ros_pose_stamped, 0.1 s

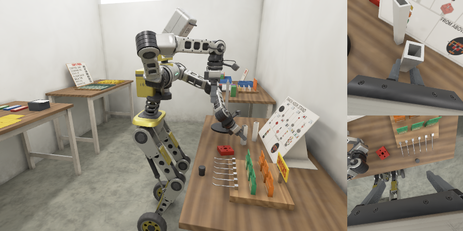R 348 -319 1070, 0 0 -100, 0 -100 0, 110. L 527 -43 766, 65 26 -71, 38 -93 0, 24. Base. Camera 367 -1234 1277, -21 93 -31, 98 21 -1
right_pose: {position: {x: 0.3481, y: -0.3189, z: 1.0701}, orientation: {x: 1.000, y: 0.000, z: 0.000, w: 0.000}}
right_gripper: {position: 0.1100}
left_pose: {position: {x: 0.5271, y: -0.0428, z: 0.7662}, orientation: {x: -0.908, y: -0.177, z: -0.373, w: 0.073}}
left_gripper: {position: 0.0243}
base: {forward: 0.0000, left: 0.0000, turn_left: 0.000}

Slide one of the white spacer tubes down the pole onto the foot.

right_pose: {position: {x: 0.3481, y: -0.3190, z: 1.0701}, orientation: {x: 1.000, y: 0.000, z: 0.000, w: 0.000}}
left_pose: {position: {x: 0.5270, y: -0.0428, z: 0.7661}, orientation: {x: -0.908, y: -0.177, z: -0.372, w: 0.073}}
left_gripper: {position: 0.0003}
